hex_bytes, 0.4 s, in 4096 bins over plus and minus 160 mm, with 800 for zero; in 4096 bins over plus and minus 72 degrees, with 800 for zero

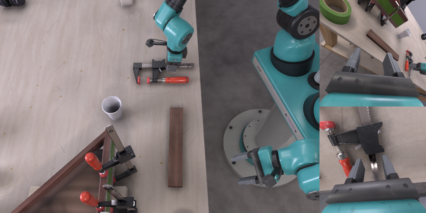R -11 990 708, -18 98 0, 0 0 100, 47. L 188 872 230, -87 49 -3, -26 -41 87, 59. Camera 1923, -5 89 46, 100 6 0

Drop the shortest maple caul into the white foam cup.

8685A86798789BF67C43E8007FE7FE8018008005E7
